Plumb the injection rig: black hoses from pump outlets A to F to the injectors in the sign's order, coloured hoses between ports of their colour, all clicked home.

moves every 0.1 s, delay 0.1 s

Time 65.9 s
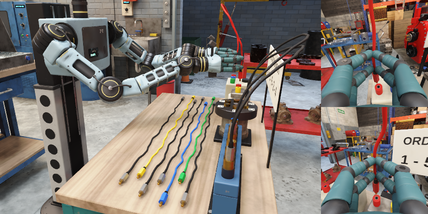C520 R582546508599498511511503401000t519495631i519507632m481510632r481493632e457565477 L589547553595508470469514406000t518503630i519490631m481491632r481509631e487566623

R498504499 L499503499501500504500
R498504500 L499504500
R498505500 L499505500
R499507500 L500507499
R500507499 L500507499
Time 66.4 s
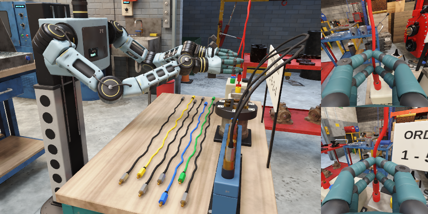C520 R582548508599502511511504401000t519495631i519507632m481510632r481493632e457565476 L590549552594515470468513406000t518503630i519490631m481491632r481509631e488564623

R500506499 L500506499t500471478i500545461m500544460r500457463
Lt500474482i500541468m500541467r500461470
Lt500477485i500537473m500537472r500465475
Lt500480488i500533479m500533478r500469480
Lt500484491i500528484m500528483r500474485
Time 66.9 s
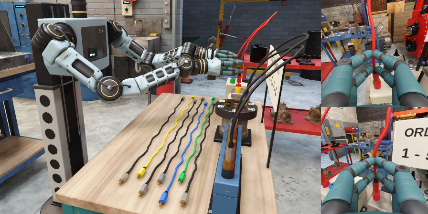C520 R582549508599501511511504401000t519495631i519507632m481510632r481493632e457565477 L589551552594515470468513406000t518503630i519490631m481491632r481509631e488565622

Lt500488494i500522489m500522488r500480490
Lt500492496i500516492m500516492r500486493
Lt500495499i500511496m500511496r500491497
Lt500495498
hold
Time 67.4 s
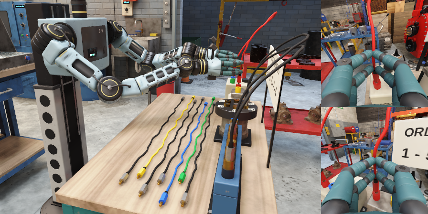C520 R582549508599501511511504401000t519495631i519507632m481510632r481493632e457565477 L590551552594515470468513406000t518503631i519489632m481491632r481509631e488565622

Lm500511495
hold
hold
hold
R500504499 L499505500
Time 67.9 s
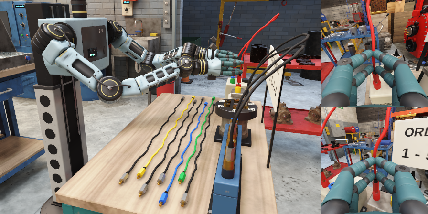C520 R582549508599501511511504401000t519495631i519507632m481510632r481493632e457565477 L590551552594515470468513406000t518504631i519489632m481490632r481509631e488565622

R500506498 L499507500e500499502
R501509498 L500509500
R502512498 L502511500
R504514499 L504512500
R504515499 L504514500
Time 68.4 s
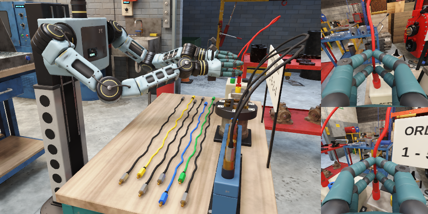C520 R582550508599501511511504401000t519495631i519507632m481510632r481493632e457565478 L589552552594514470468513406000t518504631i519489632m481490632r481509631e488565622

R502515499 L503514500
L501513500
R503513499 L503508499
R505513499 L504508497
R506513497 L507508497
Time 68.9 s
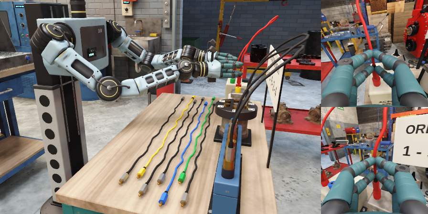C520 R582551509599500512512504401000t519495631i519507632m481510632r481493632e457566479 L589554552594514470468513406000t518503630i519491632m481491631r481508631e487566622

R506513495 L508508499
R504511494 L507508502r500493497
R502511495e498501494 L505508503
hold
R502510499 L504508499
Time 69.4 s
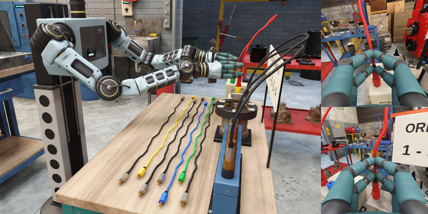C520 R583552508599500512512504401000t519495631i519507632m481510632r481493632e457565479 L590554552594514470468513406000t518503630i519491632m481492631r481508631e487566622

R501507499 L502504499
R500503499 L500500499t500498499i500506497m500506497r500496498
R499499499 L498496499i500505497m500506498r500496499
R497496499 L497493499t500498499
R497496499 L497493500t500498499
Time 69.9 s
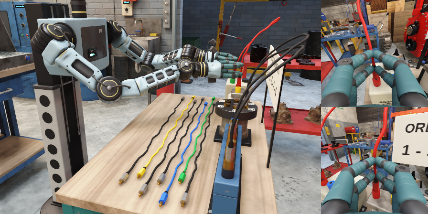C520 R582552508599501511511504401000t519495631i519507632m481510632r481493632e457565478 L589554552594515470468513406000t518503631i519491632m481491631r481508630e487566622

L497494500m500505498
R497497499 Lt500499499i500505498
R497498499 Lr500498499
Lm500503499
hold
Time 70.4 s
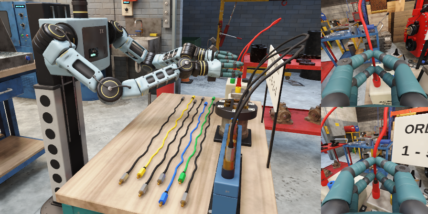C520 R582551508599502511511504401000t519495631i519507632m481510632r481493632e456566477 L589552552594516470468513406000t518504630i519491631m481494630r481506630e487565623

hold
hold
Lm500503498
hold
hold
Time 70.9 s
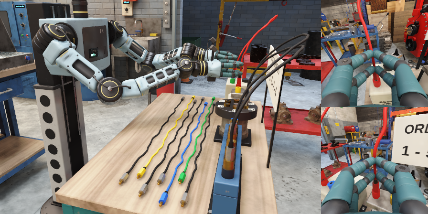C520 R582551508599502511511504401000t519495631i519507632m481510632r481493632e456566477 L589552552594515470468513406000t518504630i519491631m481494631r481507631e487565623

hold
Lm500503499
hold
hold
hold
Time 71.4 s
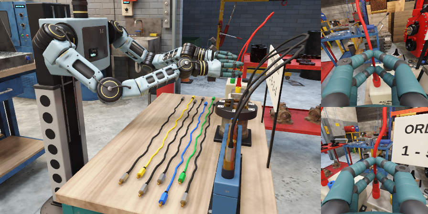C520 R582551508599502511511504401000t519495631i519507632m481510632r481493632e456566477 L589552552594515470468513406000t518504630i519491631m481494630r481507630e487565623

hold
hold
hold
hold
Li500504498
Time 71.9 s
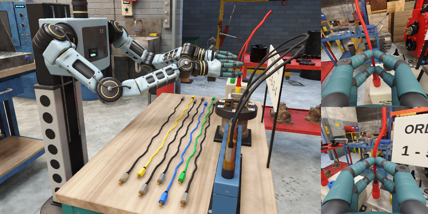C520 R582551508599502511511504401000t519495631i519507632m481510632r481493632e456566477 L589552552594515470468513406000t518504630i519491631m481494630r481507630e487565623

hold
R499497499500500504500 L500498499502500505500
R501497500499500512500 L502498499504500512500
R503496500498500519500 L504497498506499518500
R503496500497500522500e521464487 L504498498507499521500i500505498e523474491
R503497500497500523500 L503498497507500521500t500496498i500508497m500507497r500494497
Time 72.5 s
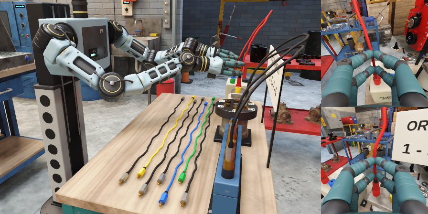C520 R583551508598516511510504401000t519495631i519507632m481510632r481493632e459561474 L590552552591530472467513407000t518504630i519491631m481494630r481507630e491561622

R503498499497500522500 L503498498507500521500t500495498i500509496r500493497
R502498500498499518500t500529478i500456461m500455462r500543462 L502499498506500517500t500497499i500507497m500506498r500495498
R501498500499499513500t500518489i500471481m500469481r500528481 L501499498504500513500t501500500i500504499m500502499r500498499
R496498499500500508500t500494499i500501497m500499497r500498497 L497499500502500508500t500512501i500493500m500490501r500509501
R490498498500500505500t500490500i500507499m500504499r500492499 L491498502501500505500i500494501m500491501r500508501
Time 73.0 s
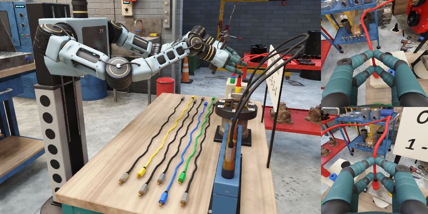C520 R585551508590542511510504401000t519494631i519507632m481510632r481493632e466548473 L591552551580554476464512408000t519505630i519491631m481494630r481507630e498552617

R478496497499500504500t500486500i500513499m500510499r500488499 L480496506501500503500t500514501i500488501m500487501r500512501
R466494496499500503500t500488501i500514500m500511500r500488500 L469494510501500502500t500508500i500490500m500492500r500507500
R457492494500499503500t500490500i500513500m500512500r500488500e486515474 L463491512501502503500t500510500i500487500m500489500r500511500
R453490491500498504500t500490500i500511500m500511500r500488500 L464491512501503503500t500510500i500490500m500489500r500511500
R452490487499495506500r500492500 L468490513502507505500i500493500e493494522
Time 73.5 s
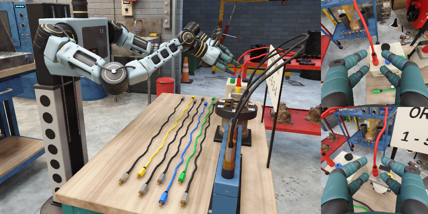C520 R573549507588547510510504401029t519478631i519522631m481522631r481478631e463552468 L581550555577559475462512408030t518522631i519477631m481479631r481521631e497553621

R453491483498491508500m500505500 L471492513503510507500e493491523
R453494480498488510500 L472492515504514509500
R454496477497486512500 L472494515505517510500
R455498475496485514500 L472495516505519511500
R456500473495484514500 L472497517506519511500
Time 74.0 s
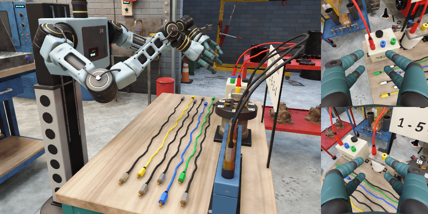C520 R555546500580556520522503402040t519472631i519528631m481528631r481472631e455554454 L569548560567567467448511416040t519528631i519472631m481472631r481528631e493550631

R457502472495484514500 L472499517507519511500
R458504471495484514500 L472501517507519511500
R459505469494485514500 L473502517508520510500
R460507468493485513500 L474504518508520510500
R461508468492484513500 L475506519509519509500
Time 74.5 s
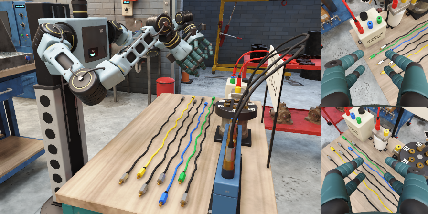C520 R534548488559574531545502411040t519471631i519528631m481528631r481472631e447552442 L556548568542580458422508437040t519528631i519472631m481472631r481528631e490546639

R461509468492484512500 L475508519510519509500
R462510468492484512500 L476510519510519508500
R463511468491484512500 L477511519511519507500
R463513468490484511500 L478514519511519507500
R464514467490485511500e480488482 L479516518512519506500
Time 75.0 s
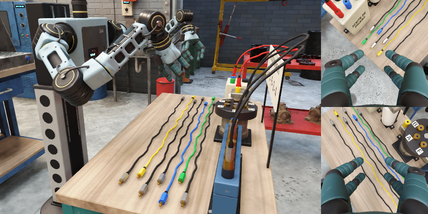C520 R518553474538587533564501424040t519471631i519528631m481528631r481472631e439549434 L546553576521590462407506463040t519528631i519472631m481472631r481528631e488543643

R464516467489485510500e476483479 L480517517512518506500
R465516467489485510500e476480480 L480518516512518504500e496494507
R466518467489484509500e475480481 L482520516512518504500e495490509
R466519468489484509500e476484485 L483522516512519503500e495490509
R467522469488484508500e478489489 L485524515512518502500
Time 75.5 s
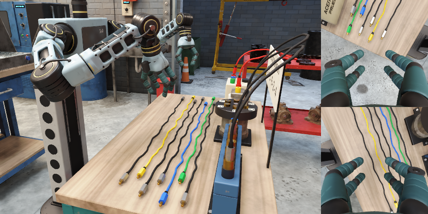C520 R504559461520595526579500438040t519471631i519528631m481528631r481472631e428543425 L538560583507596473401504488040t519528631i519472631m481472631r481528631e485540647

R468524469487485508500e477493491 L486526513513518501500
R472526472487485507500 L489526510513518501500
R475527475487485506500 L491526508513518500500
R482526482488486505500 L494523505511517499500
R487525489489488504500 L496520502510514499500
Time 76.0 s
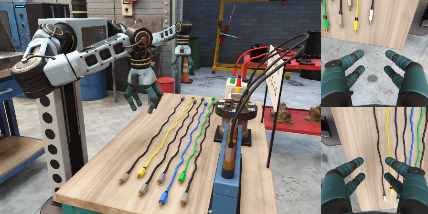C520 R490571447504600509592500460040t519471631i519528631m481528631r481472631e418539421 L532572589500600493402501519040t519528631i519472631m481472631r481528631e484540648

R493519495492491503500 L498514501507510499500
R496511498
hold
hold
hold
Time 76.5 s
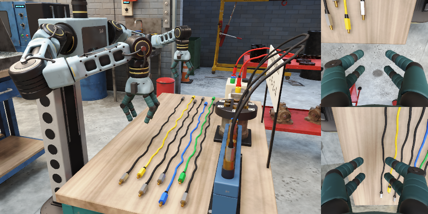C520 R487578445500600500595500470040t519471631i519528631m481528631r481472631e416540421 L532577590500600501405500530040t519528631i519472631m481472631r481528631e485541647

hold
hold
R500499501 L499500501
R500499502
hold
R500500501
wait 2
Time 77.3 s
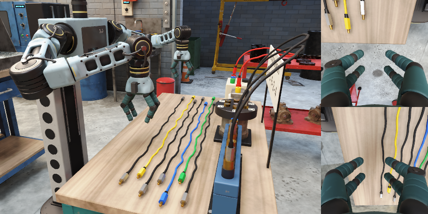C520 R487577445500600500595500470040t519471631i519528631m481528631r481472631e417540421 L532577590500600500405500530040t519528631i519472631m481472631r481528631e484541647

hold
B501495500
B503484500
L499499499 B506468500
L499498496 B509454499
B511445499
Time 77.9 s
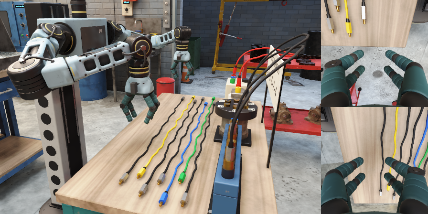C520 R487577441500600500595500470040t519471631i519528631m481528631r481472631e416540415 L531577585500600500404500530040t519528631i519472631m481472631r481528631e484541641

B511442499
B511445500
B509453500
B507466500
B504482500
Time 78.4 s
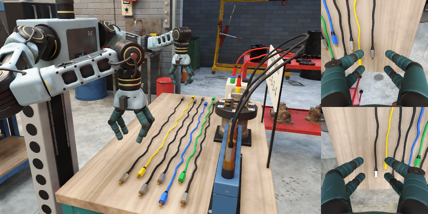C520 R483578410500600501595500470040t519471631i519528631m481528631r481472631e413540387 L528577555500600501405500530040t519528631i519472631m481472631r481528631e481541613

hold
hold
hold
hold
hold
